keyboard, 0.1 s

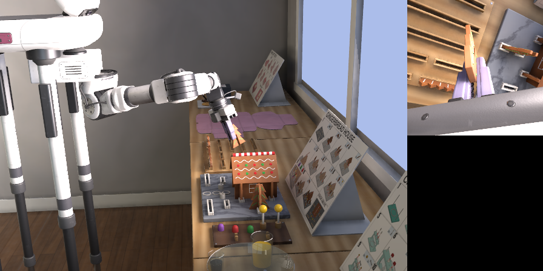R 85 590 1861, 34 94 -8, 54 -26 -80, 6. Base. Camera 1529, -1 30 95, 100 4 0

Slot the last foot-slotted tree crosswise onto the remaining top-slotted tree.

> d2 r3 s14 e4 l2 x3
